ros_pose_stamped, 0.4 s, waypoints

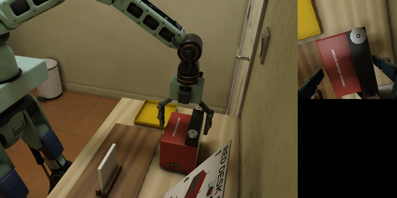R 660 76 118, 1 0 -100, 100 0 1, 133. Base. Camera 745 -616 660, -24 81 -53, 96 29 0
pose: {position: {x: 0.6602, y: 0.0757, z: 0.1182}, orientation: {x: 0.709, y: 0.706, z: 0.002, w: 0.002}}
gripper: {position: 0.1335}
base: {forward: 0.0000, left: 0.0000, turn_left: 0.000}

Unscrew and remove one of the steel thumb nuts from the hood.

pose: {position: {x: 0.6642, y: 0.0673, z: 0.1895}, orientation: {x: 0.749, y: 0.662, z: -0.001, w: -0.001}}
gripper: {position: 0.0915}
base: {forward: -0.0002, left: -0.0001, turn_left: 0.000}
